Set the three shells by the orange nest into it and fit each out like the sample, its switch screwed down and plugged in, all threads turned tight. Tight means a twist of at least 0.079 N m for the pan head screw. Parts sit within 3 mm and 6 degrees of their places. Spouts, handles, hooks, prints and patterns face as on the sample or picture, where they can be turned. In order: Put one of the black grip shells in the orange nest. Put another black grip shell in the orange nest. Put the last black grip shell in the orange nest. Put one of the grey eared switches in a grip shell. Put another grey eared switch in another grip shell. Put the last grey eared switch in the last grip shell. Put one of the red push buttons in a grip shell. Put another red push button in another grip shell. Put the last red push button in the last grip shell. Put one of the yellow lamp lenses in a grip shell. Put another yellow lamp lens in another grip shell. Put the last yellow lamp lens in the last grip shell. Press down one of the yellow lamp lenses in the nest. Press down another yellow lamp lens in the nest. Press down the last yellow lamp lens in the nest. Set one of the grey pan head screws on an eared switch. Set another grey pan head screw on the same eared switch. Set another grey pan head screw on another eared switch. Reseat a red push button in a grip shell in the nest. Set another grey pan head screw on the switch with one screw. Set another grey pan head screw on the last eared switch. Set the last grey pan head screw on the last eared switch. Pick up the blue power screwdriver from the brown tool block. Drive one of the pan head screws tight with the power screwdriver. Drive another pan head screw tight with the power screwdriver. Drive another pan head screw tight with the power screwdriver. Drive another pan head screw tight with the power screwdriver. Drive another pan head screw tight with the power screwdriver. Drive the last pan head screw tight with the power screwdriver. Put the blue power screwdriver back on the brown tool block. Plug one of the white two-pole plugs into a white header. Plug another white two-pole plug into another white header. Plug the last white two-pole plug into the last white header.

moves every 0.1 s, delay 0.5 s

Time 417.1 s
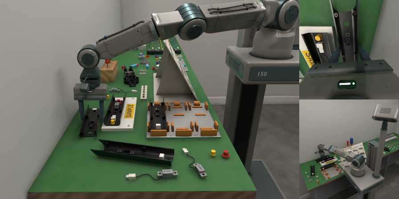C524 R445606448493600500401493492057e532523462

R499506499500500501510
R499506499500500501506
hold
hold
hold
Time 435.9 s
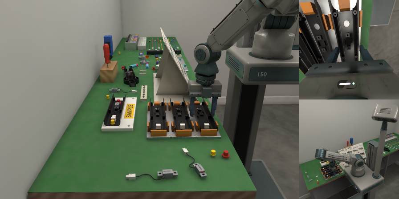C524 R547605449499600499600501498066e594483410

R490496450500494500500e520506492
R489500444500493500500e518511491
R489500443500494500460e514513491
R489500444500494500460e511515491
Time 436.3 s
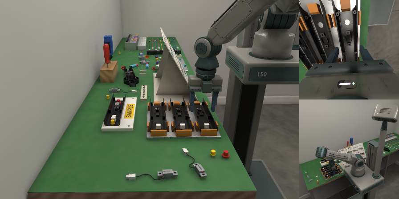C524 R547599448499600499600501499066e596477412

R489500444500494500461e507516492
R490501445500494500500e504518492
R490500445500493500500e500518493
R489500444499493500500e497520493
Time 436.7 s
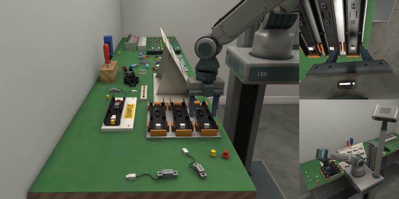C524 R543596429499600499600501506066e604478409

R489501445499494500500e494521494
R490503449500495500500e492523494
R492505457500495500500e490523495
R495509473
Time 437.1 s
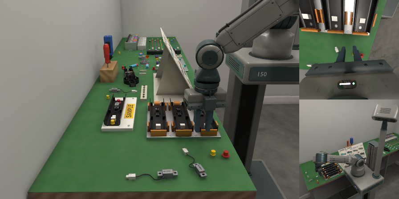C524 R538596405500600500599500515023e608485406

R498512490499499500500
R500509499
hold
hold
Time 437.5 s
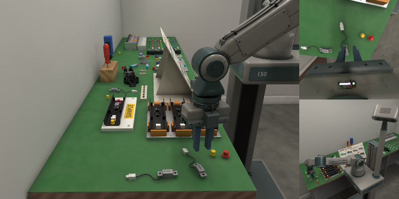C524 R533597383500600501597500524023e606494403

hold
R500504500
R500509500
R500513500500499500500
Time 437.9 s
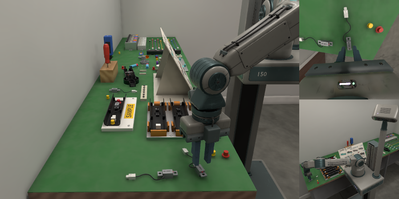C524 R531601376500600500596500526023e603500402

R500514500
R500512501
R500509501
R500505500
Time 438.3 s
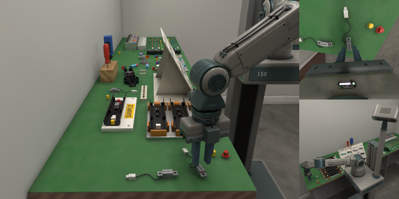C524 R531602376500600500596500526023e603500402

R500502500
hold
R500500500500500500477
hold
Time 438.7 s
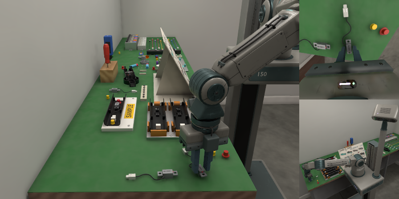C524 R531607376500600500596500527023e602503402

hold
hold
hold
hold
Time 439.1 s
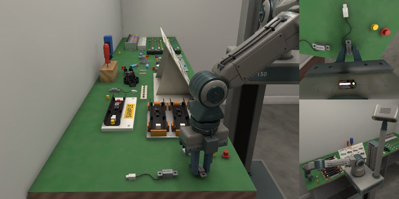C524 R531608376500600500596500527023e602504401

R500493500
R500485501
R499473504
R497465509e507478504
R495458515
R495457520
R495457519
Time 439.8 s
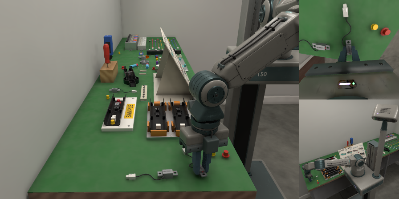C524 R531607376500600500596500527015e602504402

R495459515
R497466509500498500500
R497473507500495500500e503486505
R497485509501489500500
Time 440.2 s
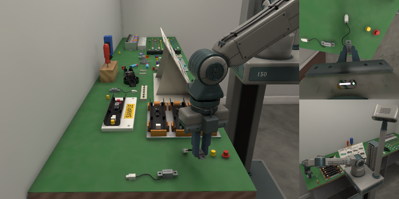C524 R530594379500600500596500527015e604494403

R495494512501484500500
R494499515500481500500
R493499516500480500500
R494500516500480500500
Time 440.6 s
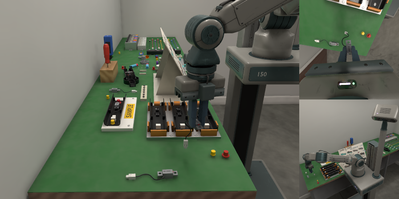C524 R529577386500600499596500528015e606482407

R494500515500481500500
R494500516500481500500
R494500516500481500500
R494500515500480500500
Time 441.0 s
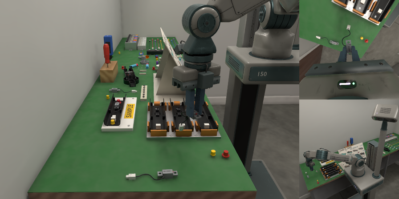C524 R527573391500600500588500547015e605478409

R494499515501480500500
R494500516501480500500e492495506
R494500516500481500500e492494506
R494500516500481500500
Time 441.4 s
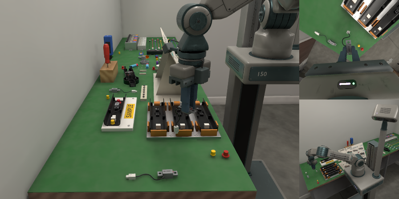C524 R524573397500600500571500570015e601474412

R494499515500481500500
R494500515500480500500
R494500516500480500500
R494500516500481500500
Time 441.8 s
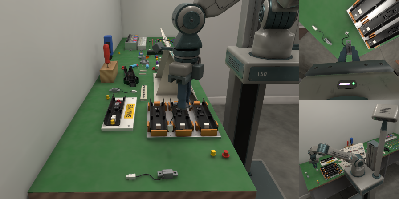C524 R522573404500600500548500588015e597471416

R493499515500481500500
R494500515501480500500
R494500516500480500500
R494500516500481500500e491495509
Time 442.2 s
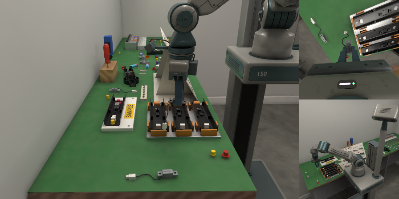C524 R520573410500600500521500598015e593467419

R494499516500481500500
R494500515501480500500
R494500515500480500500
R494500516500481500500
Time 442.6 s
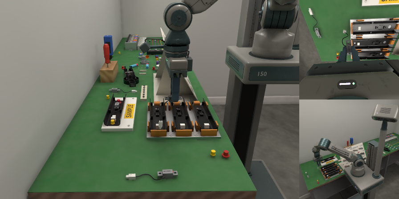C524 R517573417500600500493500600015e588464424

R494500516500481500500
R494499515500480500500
R494500515500480500500
R494500516500481500500
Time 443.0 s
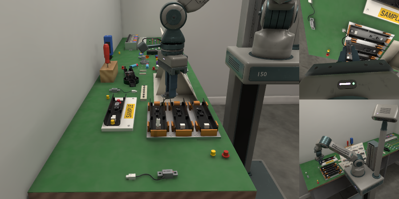C524 R515573423500600500465500594015e584461428

R494500516500481500500
R494499516500481500500
R494500516500480500500e492497510
R494500515500480500500
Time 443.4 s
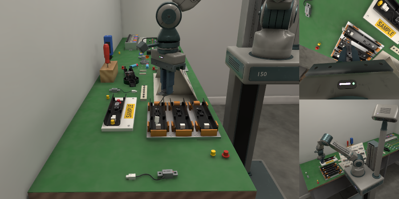C524 R512573430500600500440500580015e580459433

R494500515501481500500
R494499516501481500500
R494500516500480500500
R494500516500480500500
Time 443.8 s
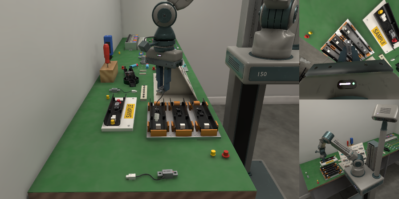C524 R510573437500600500420500560015e576456439

R494501515500481500500
R495505512500485500500
R497510509500489500500
R498517505500493500500
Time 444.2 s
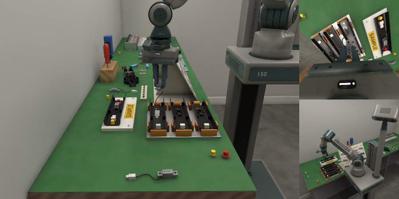C524 R508573443500600500406500534015e572455444

R499522503
R501526503
R501527505
R502527508
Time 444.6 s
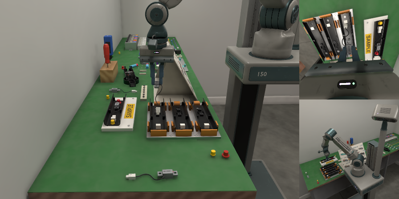C524 R505574449500600500400500508015e568454450

R502525510
R502523510
R502521509e489512501
R502518507
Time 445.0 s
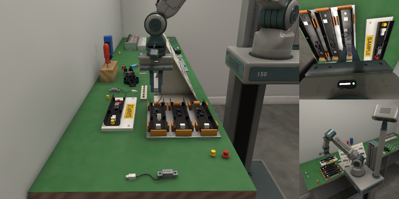C524 R505582451500600500400500502015e563458450

R502513505
R501507503
hold
hold
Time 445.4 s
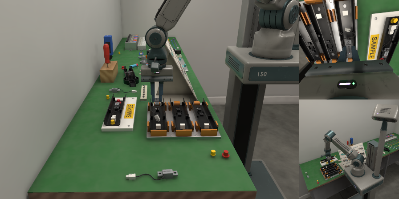C524 R506593455500600500400500502015e557464451

hold
hold
hold
hold
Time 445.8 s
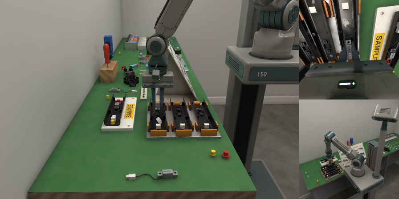C524 R506599457500600500400500502015e554467452

hold
hold
hold
hold
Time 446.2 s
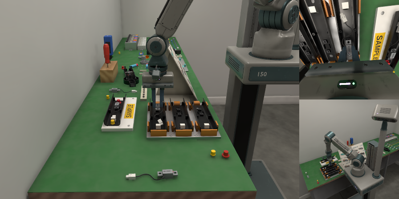C524 R506599457500600500400500502015e554467452

hold
hold
hold
R499504500500499500500
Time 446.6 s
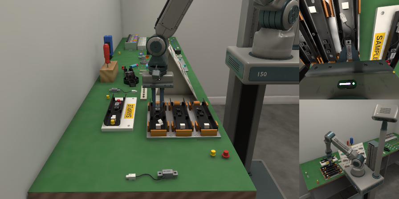C524 R506599457500600500400500502015e554467452

R499507500
R499509500500499500500
R500508500
R500508500
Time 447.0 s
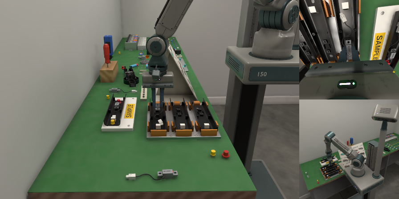C524 R506599457500600500400500502015e554467452

R500507500
hold
hold
hold
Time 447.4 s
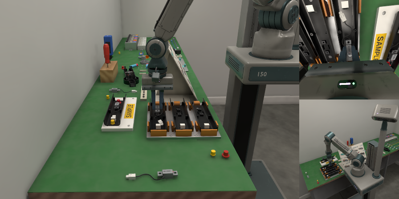C524 R506601457500600500400500501015e553469452

hold
hold
hold
hold
